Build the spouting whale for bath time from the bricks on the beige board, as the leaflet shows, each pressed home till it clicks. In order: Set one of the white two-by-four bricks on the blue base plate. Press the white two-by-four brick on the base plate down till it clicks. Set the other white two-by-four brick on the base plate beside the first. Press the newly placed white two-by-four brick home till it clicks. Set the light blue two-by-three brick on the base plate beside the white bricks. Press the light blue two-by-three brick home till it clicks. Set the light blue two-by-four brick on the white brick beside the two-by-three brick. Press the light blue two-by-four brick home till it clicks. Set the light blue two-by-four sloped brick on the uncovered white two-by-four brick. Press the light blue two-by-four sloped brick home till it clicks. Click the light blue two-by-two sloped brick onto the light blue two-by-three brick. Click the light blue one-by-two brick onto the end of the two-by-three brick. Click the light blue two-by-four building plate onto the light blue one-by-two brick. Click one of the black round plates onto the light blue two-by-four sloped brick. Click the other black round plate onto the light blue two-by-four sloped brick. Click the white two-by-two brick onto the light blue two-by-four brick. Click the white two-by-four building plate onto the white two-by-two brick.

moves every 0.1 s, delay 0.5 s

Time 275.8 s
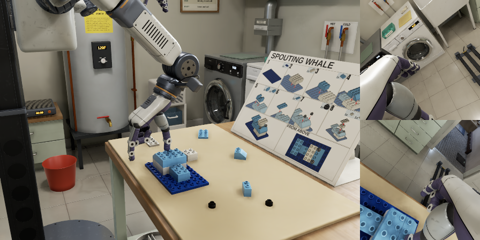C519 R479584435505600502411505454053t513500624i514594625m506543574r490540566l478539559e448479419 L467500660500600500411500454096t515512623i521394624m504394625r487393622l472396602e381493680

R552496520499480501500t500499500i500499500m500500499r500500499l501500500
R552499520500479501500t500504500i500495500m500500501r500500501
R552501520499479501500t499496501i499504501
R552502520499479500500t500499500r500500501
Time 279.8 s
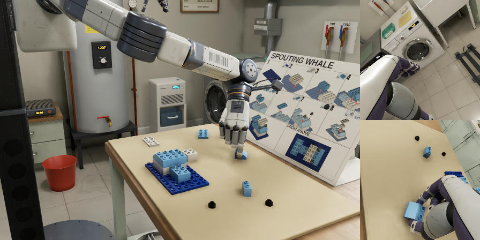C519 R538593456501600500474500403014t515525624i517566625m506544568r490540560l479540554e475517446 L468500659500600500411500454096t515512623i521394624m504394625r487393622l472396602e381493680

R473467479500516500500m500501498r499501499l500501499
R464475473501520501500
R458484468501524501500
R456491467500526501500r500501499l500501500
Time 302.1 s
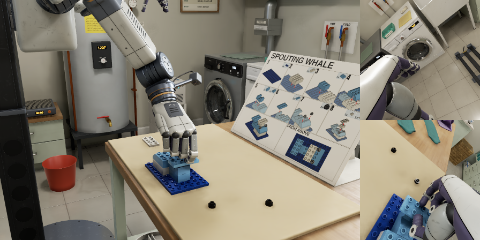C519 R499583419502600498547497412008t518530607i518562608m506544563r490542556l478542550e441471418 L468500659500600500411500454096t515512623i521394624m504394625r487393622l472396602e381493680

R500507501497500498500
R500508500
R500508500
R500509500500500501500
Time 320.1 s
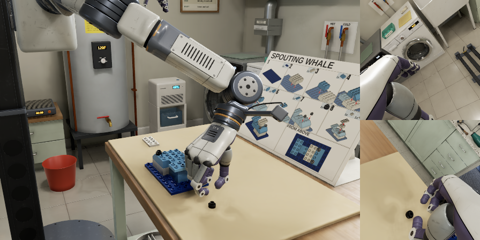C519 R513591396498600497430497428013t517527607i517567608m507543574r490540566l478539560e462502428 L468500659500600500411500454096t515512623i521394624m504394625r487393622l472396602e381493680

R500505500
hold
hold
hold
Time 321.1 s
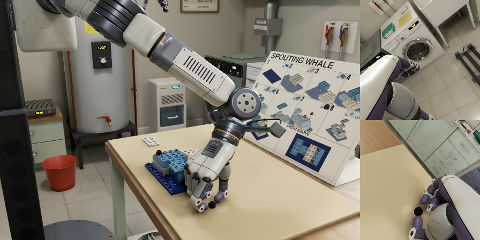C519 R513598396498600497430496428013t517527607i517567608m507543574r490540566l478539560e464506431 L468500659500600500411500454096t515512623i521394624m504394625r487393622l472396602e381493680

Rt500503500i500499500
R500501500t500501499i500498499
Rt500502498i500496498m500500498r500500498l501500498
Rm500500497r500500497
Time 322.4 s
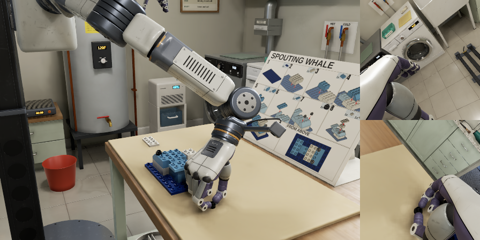C519 R513598396498600497430496428003t518533606i518559608m507543569r490541561l479540555e464505431 L468500659500600500411500454096t515512623i521394624m504394625r487393622l472396602e381493680

R487473533500522500500t500506497i501493496m500500497r499501498l500501498
R485482538501526501500
R484489538501527501500m500501497r500501498l500501498
R484494539501528501500
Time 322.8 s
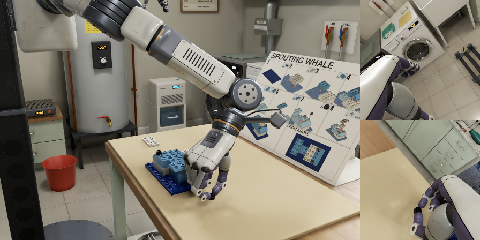C519 R511587399498600497423496436003t518533607i518558608m507544567r490542559l479540554e462500428 L468500659500600500411500454096t515512623i521394624m504394625r487393622l472396602e381493680

R484496539500528500500
R483498539500528500500
R483501539501527500500
R485504537501526501500
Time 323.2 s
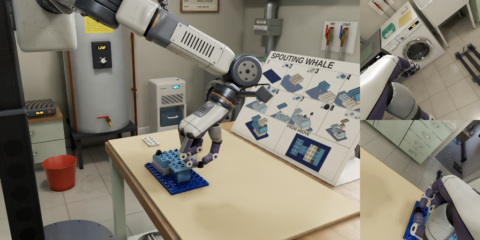C519 R505580415497600498405496468004t518533607i518558608m507545564r490543557l478542552e460496425 L468500659500600500411500454096t515512623i521394624m504394625r487393622l472396602e381493680

R487507533501523501500
R490509525501518500500
R494511515501511500500
R497509507501505500500
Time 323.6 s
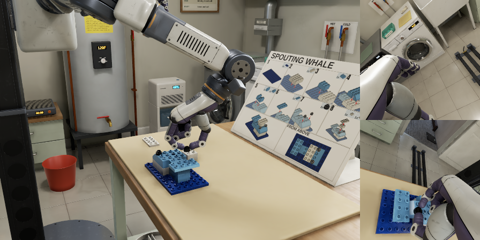C519 R498579432496600499400496508004t518533607i518558608m507545563r490543557l478542551e457493424 L468500659500600500411500454096t515512623i521394624m504394625r487393622l472396602e381493680

R499505503501502500500
R500502500
hold
hold
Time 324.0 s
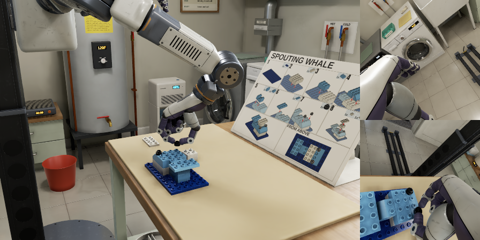C519 R495583441496600500404496529004t518533607i518558608m507545563r490543557l478542551e457493423 L468500659500600500411500454096t515512623i521394624m504394625r487393622l472396602e381493680

R500501501
R500503501
R500504501
R501504500
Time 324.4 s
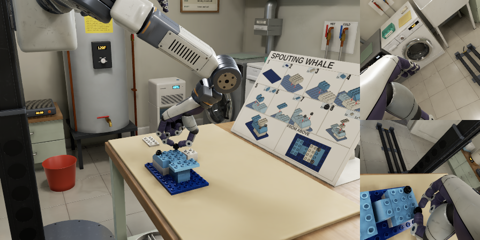C519 R495584442496600501405496530004t518533607i518558608m507545563r490543557l478542551e457493424 L468500659500600500411500454096t515512623i521394624m504394625r487393622l472396602e381493680

R501504500
R500505500
R500506500
R500507500t501505499r500500499
R500505500
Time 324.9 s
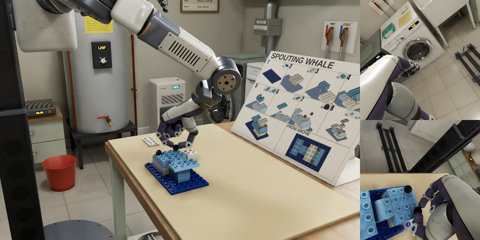C519 R495585442496600501405496530004t518533607i518558608m507545563r490543557l478542551e457494424 L468500659500600500411500454096t515512623i521394624m504394625r487393622l472396602e381493680

R500505499
hold
hold
R501504499
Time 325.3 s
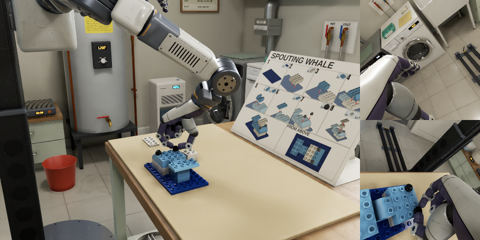C519 R495586442496600501405496530004t518533606i518559608m507545563r490543557l478542551e458494424 L468500659500600500411500454096t515512623i521394624m504394625r487393622l472396602e381493680

R500503499
hold
hold
R500501499t501503499i501496498
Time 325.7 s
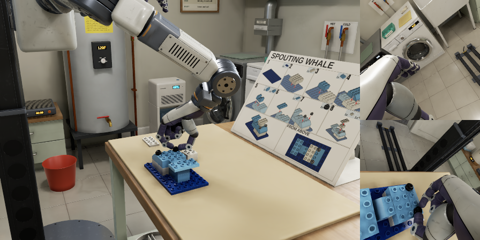C519 R495586442496600501405496530004t518533606i518559608m507545563r490543556l478542551e458494424 L467500659500600500411500454096t515512623i521394624m504394625r487393622l472396602e381493680

Rt500500499i500499500
R501500499t500498500i500502500
R501498500500501500500t500495500i499504500
R502493502500504500500t500493502i499509500m500499503r500499502l500499501
R504489505500509500500t500496500i499507500m500499507r500498504l500499504
R507491510500517499500m500498507r500499503l500499503
R510495514500523499500m500500506r500499506l501499505
R511499516500526500500m499500504
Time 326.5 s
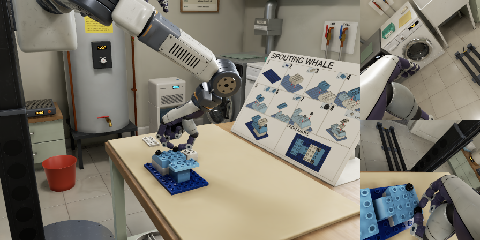C519 R495586442496600501405496530006t518532606i518560608m507545563r490543556l478542551e457494424 L468500659500600500411500454096t515512623i521394624m504394625r487393622l472396602e381493680

R512502516500527500500m499500503r500499505l501499504
R512504515500526499500m500500502l500500502
R511504514500524499500
R507505511500518499500l500500501
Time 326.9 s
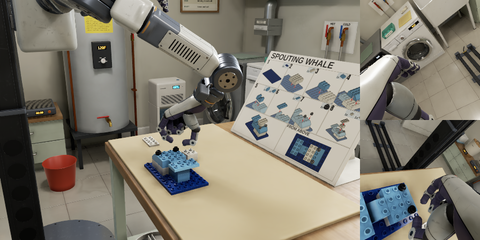C519 R497583445497600502412497547014t518527606i517567608m507543570r490541560l478540554e457493423 L468500659500600500411500454096t515512623i521394624m504394625r487393622l472396602e381493680

R504506507500512499500
R502505503500506500500
R501502501500502500500
hold
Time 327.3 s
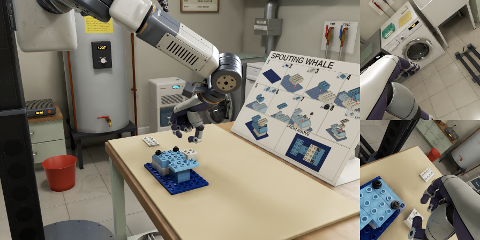C519 R503584452498600502436497577014t518527606i517568608m506543574r490540565l479539559e456492423 L468500659500600500411500454096t515512623i521394624m504394625r487393622l472396602e381493680

hold
R500504499
R500509499
R501513500
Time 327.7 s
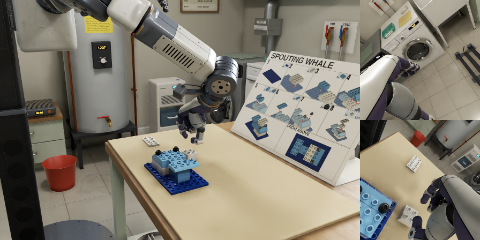C519 R504586454499600502449497586014t518527606i517568608m506544574r490540566l479539560e456492423 L468500659500600500411500454096t515512623i521394624m504394625r487393622l472396602e381493680

R501514500
R500513500
R500510500
R500507500
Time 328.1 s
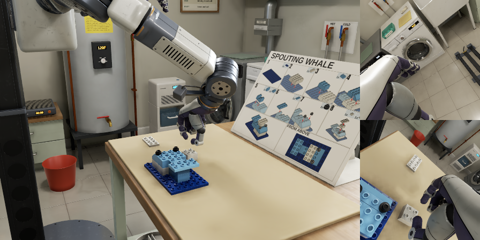C519 R504587454499600502449498586014t518527606i517568608m506544574r490540566l479539560e457493423 L468500659500600500411500454096t515512623i521394624m504394625r487393622l472396602e381493680

R500504500
hold
hold
R500500500
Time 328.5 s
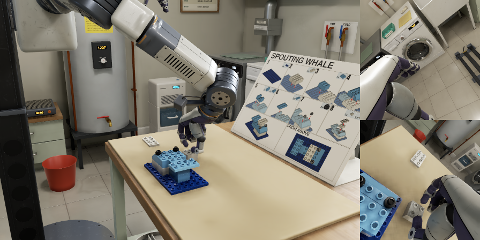C519 R505593454499600502449498586014t518527606i517568608m506544574r490540566l479539560e458496425 L468500659500600500411500454096t515512623i521394624m504394625r487393622l472396602e381493680

hold
Rt500505500i501495500
hold
Ri501495500
Rt500500499i500499499
Rt500502498i500497498m500500498r500500498l500500498
Rt500505497i500495497m500500497r500500497l501500497
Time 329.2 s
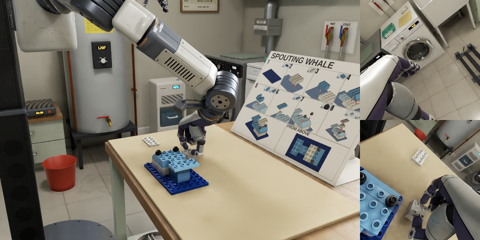C519 R505594454499600502449498586014t518527606i517567608m506544574r490540566l479539560e458497425 L468500659500600500411500454096t515512623i521394624m504394625r487393622l472396602e381493680

Ri501495498m500500497
Rt500506498i501493498m500500497r500500497l501501497
Rm500500497r500500497
Rm500500497l500500498
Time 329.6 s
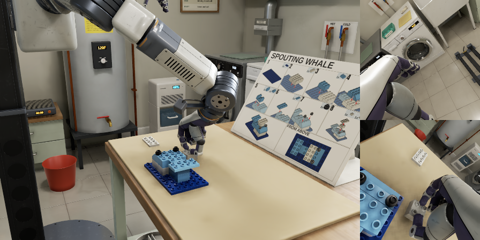C519 R505594454499600502449498586008t518530606i518563607m506544574r490540566l479539560e458497425 L468500659500600500411500454096t515512623i521394624m504394625r487393622l472396602e381493680

R500499500t501507497i502492496m500500497r500500497l500500498
R500491500
R499481498m500500497r500501497l500501498
R496469493t500506497i501493497m500500497l500501498
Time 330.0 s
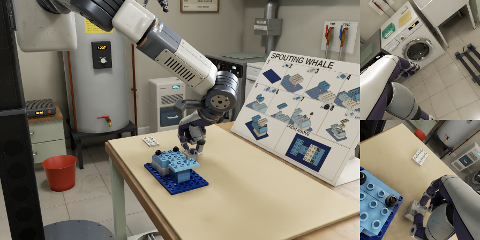C519 R505594454499600502449498586007t518531606i518563608m507544569r491540561l479540555e458497425 L468500659500600500411500454096t515512623i521394624m504394625r487393622l472396602e381493680

R492462486500501500500t500504498i500495498
R486466474500502500500t500503499i500496499m500501499r499502500
R480477464501502501500m500501501l500500501e479475490
R479491461501502501500t500504499i501496498
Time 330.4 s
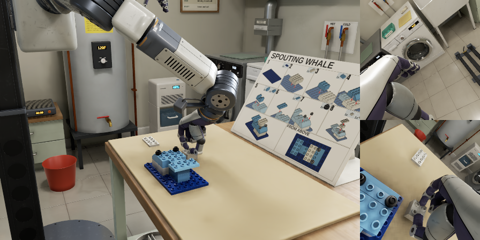C519 R505590454499600502449498586007t518531606i518563608m507544566r491540558l479540553e457494424 L468500659500600500411500454096t515512623i521394624m504394625r487393622l472396602e381493680

R482503465500503500500t500504498
R488512478
R495513490i501495498
R499508497l500500499
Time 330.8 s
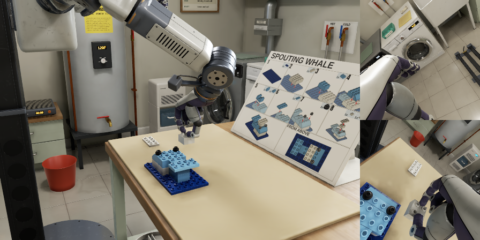C519 R500577446499600502450498587007t518531606i518562608m507544564r490542557l479541552e449483420 L468500659500600500411500454096t515512623i521394624m504394625r487393622l472396602e381493680

Rm500500499r500500499
Rt500505498i501495497
hold
R500501500m500500499r500501499
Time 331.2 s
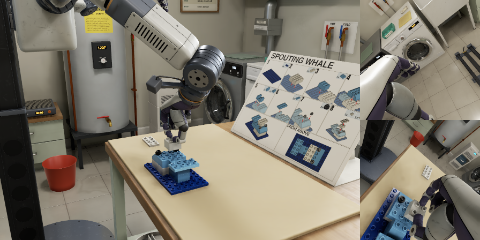C519 R493579434499600502453497588008t518531607i518562608m507545565r490542558l478541553e447481419 L468500659500600500411500454096t515512623i521394624m504394625r487393622l472396602e381493680

R499502500500498500500l500501499
R499503500500497500500i501494497
R499503501
R500503500
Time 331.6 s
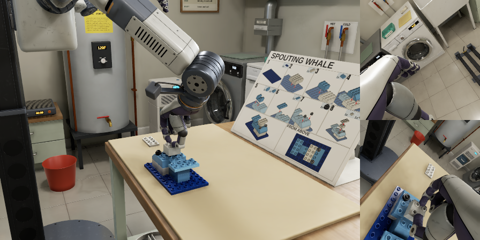C519 R493580433499600502453498588008t518531607i518562608m507545564r490542557l478541552e448481419 L468500659500600500411500454096t515512623i521394624m504394625r487393622l472396602e381493680

R500504500t500506497
R500505500
R500507500i501493497
R500510500t500507498
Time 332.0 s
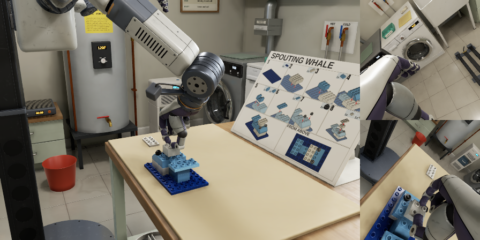C519 R493581433499600502451498587008t518531607i518562608m507545563r490543556l478542551e448482419 L468500659500600500411500454096t515512623i521394624m504394625r487393622l472396602e381493680

R500510500
R499509500i501492497
hold
hold
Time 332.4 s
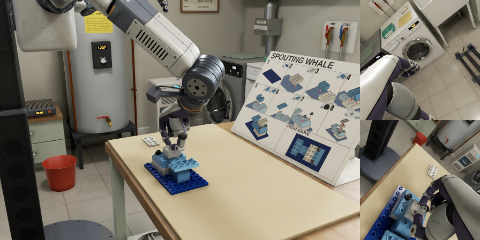C519 R493582433499600502451498587008t518531606i518563608m507545563r490543556l478542551e449483419 L468500659500600500411500454096t515512623i521394624m504394625r487393622l472396602e381493680

R500505500
R499502500
R499501500
hold
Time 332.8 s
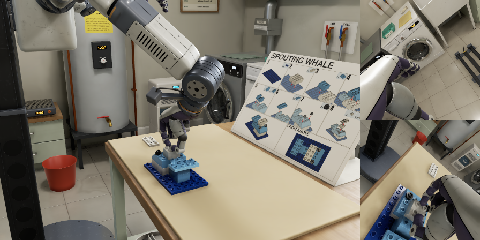C519 R493583433499600502451498587008t518531606i518563607m507545563r490543556l478542551e449483419 L467500660500600500411500454096t515512623i521394624m504394625r487393622l472396602e381493680

hold
Rt500506498i501494498
Rt500502499i500498499
R500501500t500499500i500501500
Rt500496500i500504500
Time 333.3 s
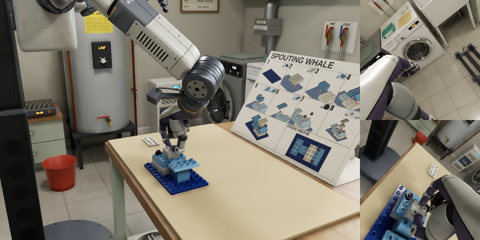C519 R493582433499600502451498587008t518531607i518562608m507545563r490543556l478542551e449483419 L468500659500600500411500454096t515512623i521394624m504394625r487393622l472396602e381493680

Rt500495501
hold
Rt499498500i499502500
Ri499502500
Rt500499500
R500500500t500499500
R500498501500499500500
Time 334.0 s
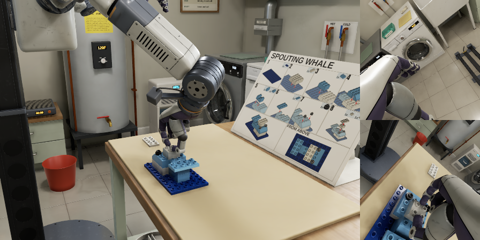C519 R493582433499600502451498587013t518527606i518565608m507545563r490543556l478542551e449483419 L468500659500600500411500454096t515512623i521394624m504394625r487393622l472396602e381493680

R498494505500495500500i500499500
R496491510500490500500t500501500i500499500m500499504r500500503l500500502
R493491519500484500500i500500499m500500506r500498506l501498505
R490493526500478500500i500501500m500500506r500499503l501499503
R488496530500474500500m500500506r500498505l501498505
